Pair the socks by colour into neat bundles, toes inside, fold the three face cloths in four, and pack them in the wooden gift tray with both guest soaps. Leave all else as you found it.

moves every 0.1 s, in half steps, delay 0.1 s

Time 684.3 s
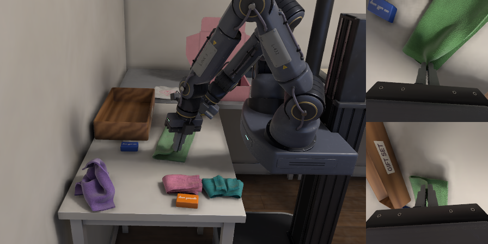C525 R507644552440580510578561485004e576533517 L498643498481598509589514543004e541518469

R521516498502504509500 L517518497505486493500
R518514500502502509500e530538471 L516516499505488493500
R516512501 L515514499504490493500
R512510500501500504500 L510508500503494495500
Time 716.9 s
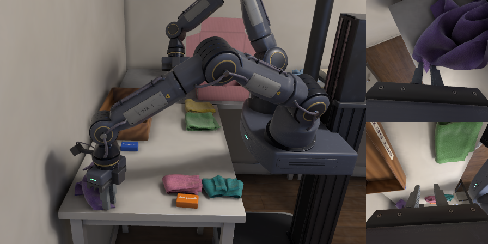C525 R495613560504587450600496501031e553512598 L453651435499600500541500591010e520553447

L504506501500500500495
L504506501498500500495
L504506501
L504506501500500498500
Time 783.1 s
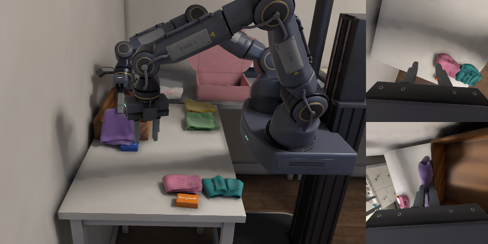C525 R446626531500581441500559581009e513551596 L476615460497600508594500535040e547520450

R503512537
R503514537
R503514537
R502514539
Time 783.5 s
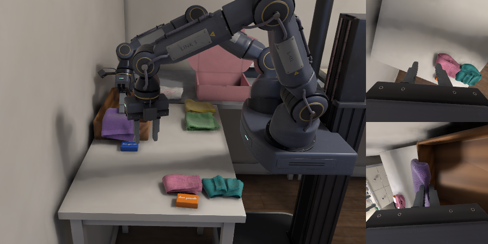C525 R446629539500581441500559581009e514552600 L476615460497600508594500535040e547520450

R503514537
R501518537
R501520535500500500500
R502524533
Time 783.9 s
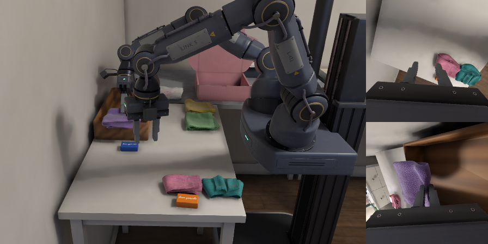C525 R446632546500581441500559581009e514553605 L476615460497600508594500535040e547520450

R502524531
R502526529
R502526529
R502526529
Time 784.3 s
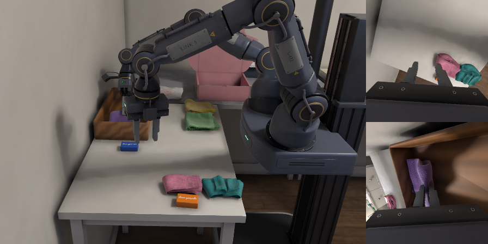C525 R446638553500581441500559581009e514556608 L476615460497600508594500535040e547520450

R502526529
R501522525
R502520523
R503512517
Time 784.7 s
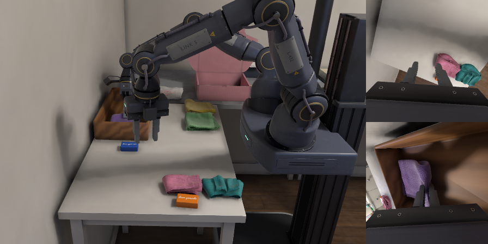C525 R446644559500581441500559581009e513560611 L476615460497600508594500535040e547520450

R502508511
hold
hold
hold
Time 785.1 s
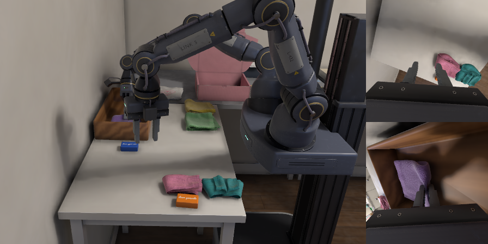C525 R446646561500581441500559581009e513561612 L476615460497600508594500535040e547520450

hold
hold
hold
R502498498
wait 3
R502498502
R503498507500500500510
R503498507500500500506
R503498507500500500514
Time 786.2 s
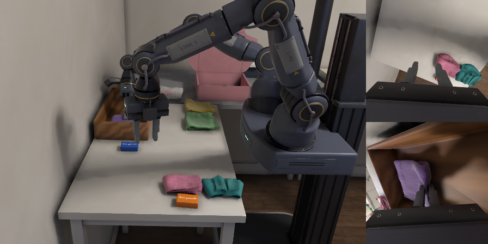C525 R446646562500581441500559581009e513561612 L476615460497600508594500535040e547520450

R501496504
R501494504498500502514e502508511
R501492504
R502494509500500500500
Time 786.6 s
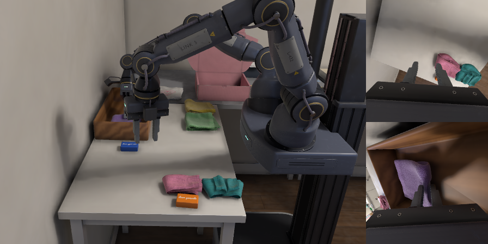C525 R446645563500581441500559581022e514561613 L476615460497600508594500535040e547520450

R502490511
R503486517502500500500
R502474529506500501500
R503460537512500500504
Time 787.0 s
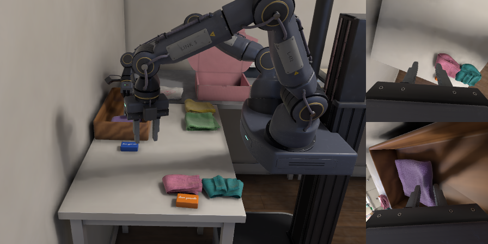C525 R446644565500581441500559581029e515561614 L475615460497600508594500535040e547520450

R505442534520496502500
R509430524525490505508
R515430517529484508500
R522438515531480508505
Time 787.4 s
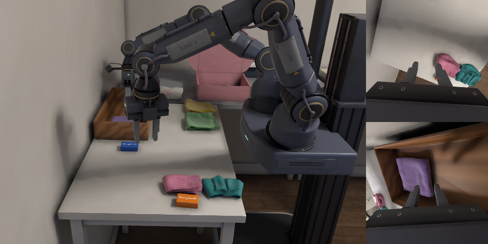C525 R447633572500588452496548588037e518551612 L476615460497600508594500535040e547520450

R526454511529478508500
R531468508525474509504
R538480504521470508500
R543486500517468507504
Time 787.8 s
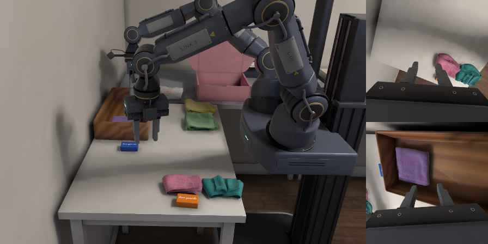C525 R451623574500596471479529593046e523539608 L476615460497600508594500535040e547520450

R546488497515466507500
R548490495513464507504
R552492494511464506500
R552494494509464506503
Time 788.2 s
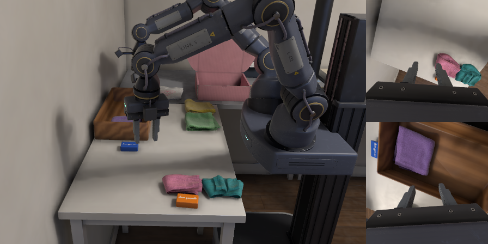C525 R460621574500598482455517588054e529532607 L476615460497600508594500535040e547520450

R552494494509464506500
R555494493509464506503
R559496491507464504500
R561498492507464504503
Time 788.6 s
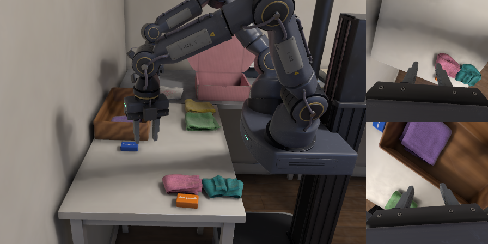C525 R471620573500599488434508574060e536526607 L476615460497600508594500535040e547520450

R564502495507462504500
R565504493505462503500
R567508493505462503500
R567512493505464503504
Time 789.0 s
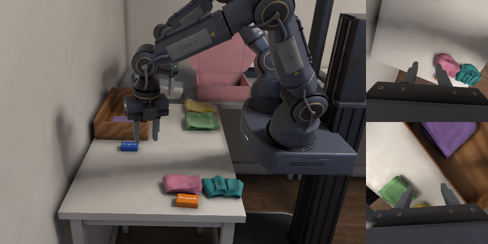C525 R484620571499600493416503554063e543521608 L476615460497600508594500535040e547520450

R569516493506464501500
R569518491506462501500
R571520492504462501500
R569522491504464501500
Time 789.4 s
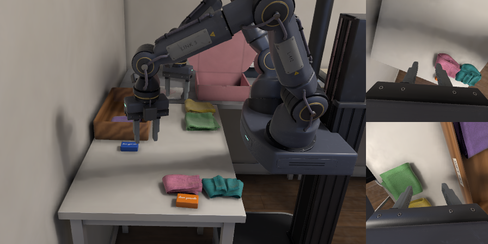C525 R498624569499600497404500529067e549517609 L476615460497600508594500535040e547520450

R564522495504466499500
R556520493502470498503
R542516496500480498500
R527510497500488500500
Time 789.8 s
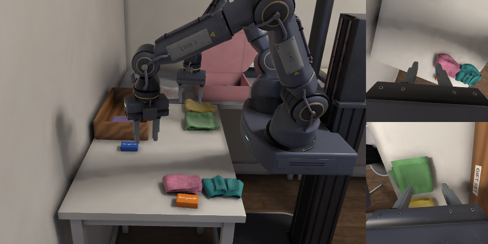C525 R511628568499600500400499505067e552516609 L476615460497600508594500535040e547520450

R515504499
hold
hold
hold
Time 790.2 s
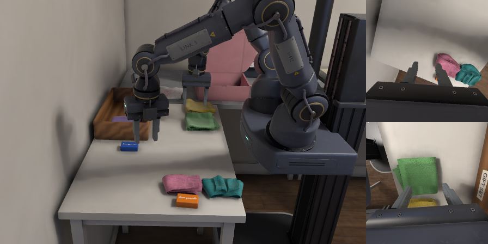C525 R514630567499600500400499500070e552516609 L476615460497600508594500535040e547520450

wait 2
R502504500
R504512501
R508524500
R511534498500500498500
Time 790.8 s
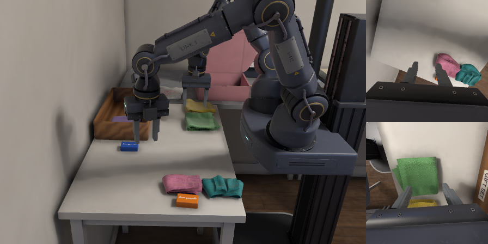C525 R514631568499600500400499500070e551516609 L476615460497600508594500535040e547520450

R515542499
R515546499e461520492
R515546499e459522490
R513542498e464520489
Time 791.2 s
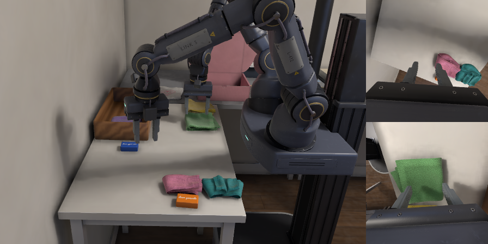C525 R517641567501600500400501500070e545519607 L476614460497600508594500535040e547520450

R508528500500498500500
R506516501
R504506501
hold
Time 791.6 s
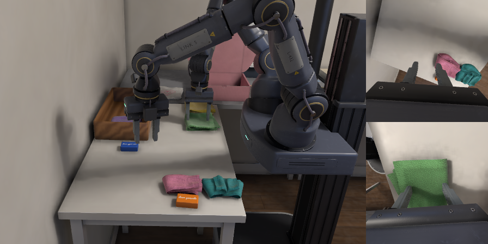C525 R518646567501600500400501499070e539522605 L476615460497600508594500535040e547520450

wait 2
R502500500
R502504500
R502506500
R500504500
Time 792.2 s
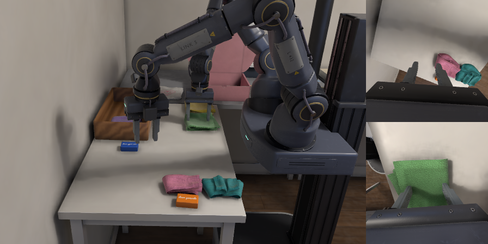C525 R518647567501600500400501499070e539522605 L476615460497600508594500535040e547520450

R500504500
R502504500
R502504500
R502504500
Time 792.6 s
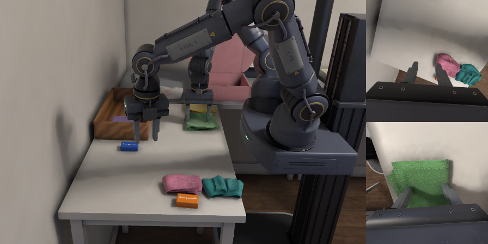C525 R518648567501600500400501499070e538523604 L476615460497600508594500535040e547520450

R502504500502500500496
R502504500
hold
hold
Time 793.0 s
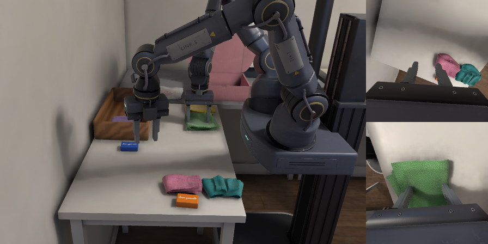C525 R518648567501600501400501499067e537523603 L476615460497600508594500535040e547520450

R502504500500500500495
hold
hold
R502504502
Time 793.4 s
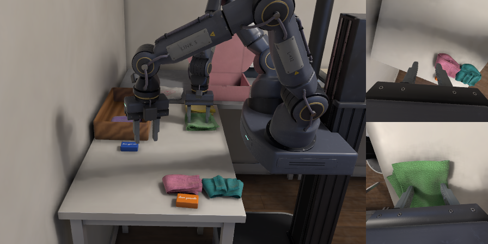C525 R518649567501600501400501499062e536523603 L476615460497600508594500535040e547520450

R502504502500502502495
hold
R502504500500500500500
hold
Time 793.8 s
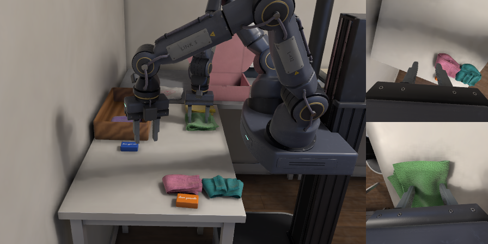C525 R518649567500600501400500500057e537523603 L476615460497600508594500535040e547520450

R502504502500500500494
hold
hold
hold
R502504502500500500495
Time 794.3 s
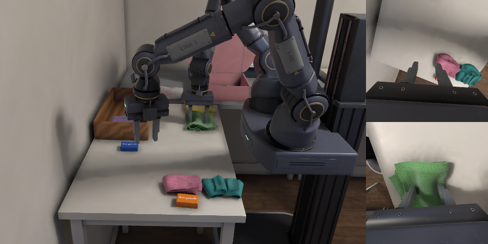C525 R518649567500600501400500499052e536523603 L476615460497600508594500535040e547520450

hold
hold
hold
R502504500500500500494
hold
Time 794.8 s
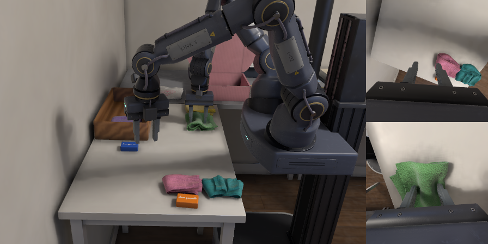C525 R518649567501600501400501499042e536524603 L476615460497600508594500535040e547520450

hold
hold
R502504502500502502495
hold
R502506502500500500500
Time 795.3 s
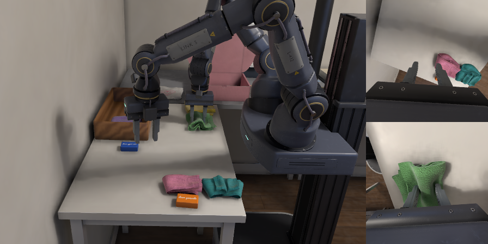C525 R518649567500600501400500500037e536523603 L476615460497600508594500535040e547520450

hold
R502504502500500500494
hold
hold
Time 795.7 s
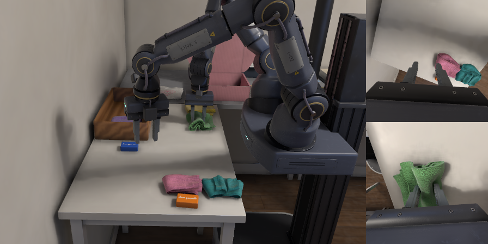C525 R518649567500600501400500499032e536523603 L476615460497600508594500535040e547520450

hold
R502504502500500500494
hold
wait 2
R502504500500500500494
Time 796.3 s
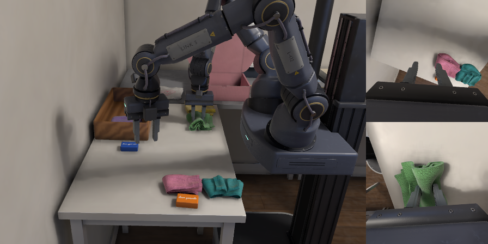C525 R518649567500600500400500499028e536523603 L476615460497600508594500535040e547520450

hold
hold
hold
R502506502500502500490
R502506502500502500490
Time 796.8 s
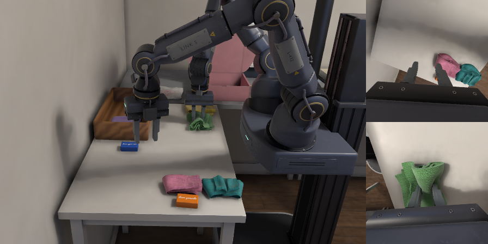C525 R518649567500600501400500499020e536523603 L476615460497600508594500535040e547520450

R504504503500500500490
R504504501500500500490
R504506501500500500492
R502506500500500500492
R504504501500500500492
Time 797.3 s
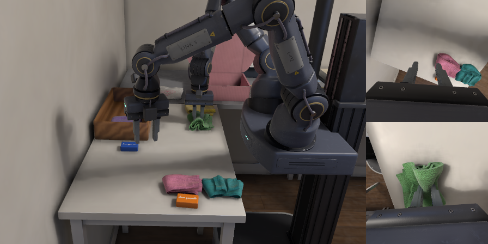C525 R518649567500600501400500499017e537523603 L476615460497600508594500535040e547520450

hold
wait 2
R502498502
R502490502
R502472500498502500500
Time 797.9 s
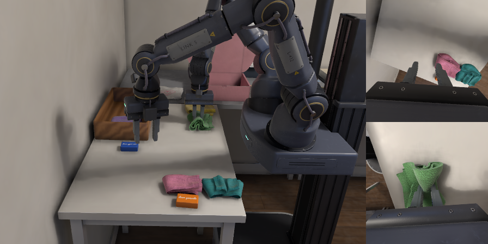C525 R518648567501600501400501499016e537523603 L476615460497600508594500535040e547520450

R500456500
R498440500
R494434499500502502500
R484434497500510502500
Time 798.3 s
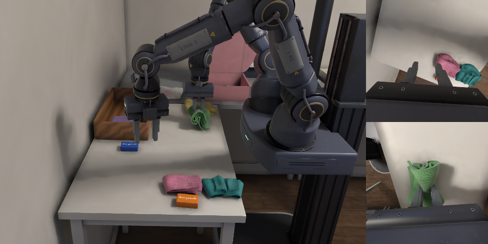C525 R518638567501600500400501500016e544519607 L476615460497600508594500535040e547520450

R475438493500520500500
R464446487500528500500
R458452483500532500500
R456460485500536500500
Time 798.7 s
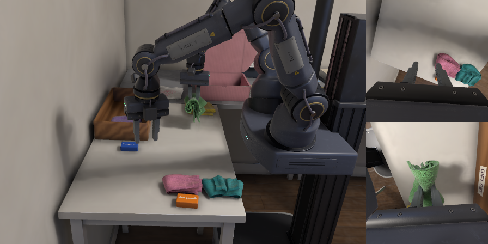C525 R512626565500600500401500514016e551515608 L476615460497600508594500535040e547520450

R456466485500536500500
R455474483500536502500
R453480482500536502500
R451484480500538500500
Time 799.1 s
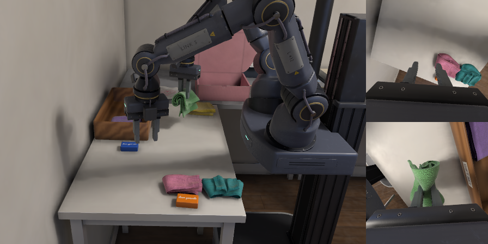C525 R502620561500600500408500538016e550516605 L476615460497600508594500535040e547520450

R451488480500536500500
R451490480500538500500
R451490480500538500500
R449492480500538502500
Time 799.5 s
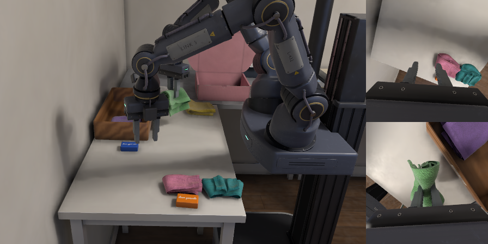C525 R491617557501600500420501560016e543518601 L476615460497600508594500535040e547520450

R449492478500536502500
R449492478500536500500
R451494478500536500500
R447496477500538500500
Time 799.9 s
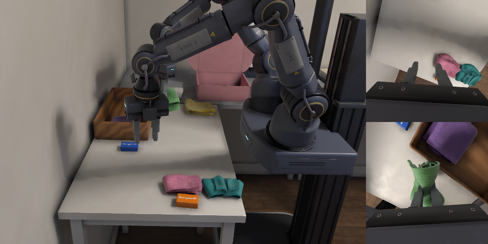C525 R481616552501600500438501578016e537521596 L476615460497600508594500535040e547520450

R446496477500538502500
R444496476500536502500
R442498476500536502500
R440500476500536502500
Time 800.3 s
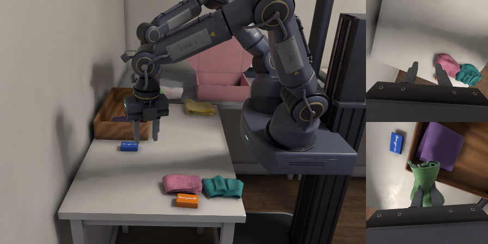C525 R469615547500600500459500591016e530526589 L476615460497600508594500535040e547520450

R437504477500536502500
R437506477499536504500
R437510477499534506500
R445512479499530506500
